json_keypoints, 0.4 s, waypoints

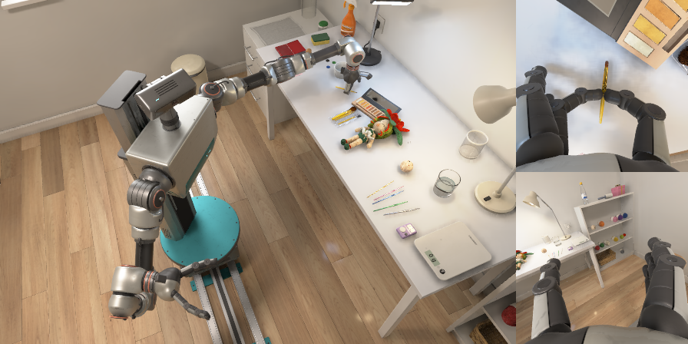R 423 -492 274, 96 26 -7, 25 -96 -13, 126, tips 0 -75 145, 23 74 147, 0 74 147, -23 74 147. L 583 734 21, 1 9 -100, -12 -99 -9, 0, tips 0 12 129, 23 -84 142, 0 -6 131, -23 -84 142. Base. Camera 746 -779 1308, -26 55 -80, 93 35 -6
{"right": {"points": [307.2, -523.7, 282.2, 404.3, -422.2, 283.3, 441.1, -562.3, 264.2], "thumb": [0.0, -75.3, 145.1], "index": [23.0, 73.6, 146.7], "middle": [0.0, 73.6, 146.7], "ring": [-23.0, 73.6, 146.7]}, "left": {"points": [581.5, 723.4, 140.2, 581.4, 724.4, 19.8, 583.8, 744.2, 21.6], "thumb": [0.0, 11.7, 129.0], "index": [23.0, -84.1, 142.3], "middle": [0.0, -6.1, 130.8], "ring": [-23.0, -84.2, 142.3]}, "base": [0.0, 0.0, 0.000]}

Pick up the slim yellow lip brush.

{"right": {"points": [307.2, -523.2, 282.4, 404.4, -421.7, 283.5, 441.1, -561.8, 264.5]}, "left": {"points": [618.1, 662.7, 207.0, 607.6, 681.6, 88.5, 611.9, 700.7, 92.9], "thumb": [0.0, 5.6, 125.6], "index": [23.0, -80.2, 144.3], "middle": [0.0, 4.0, 124.5], "ring": [-23.0, -80.2, 144.3]}, "base": [-0.2, 0.3, 0.000]}
